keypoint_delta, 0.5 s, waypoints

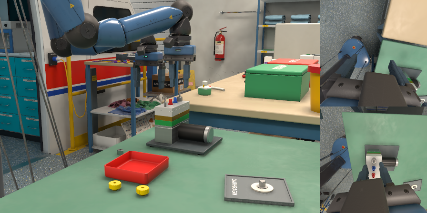R 62 162 1164, -1 100 -1, 96 1 -27, 34. L -41 195 1368, 0 100 0, 88 0 -47, 94. Base. Camera 347, 0 20 98, 100 0 0

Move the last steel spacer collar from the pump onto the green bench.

R502544503502501502502500502 L499500499
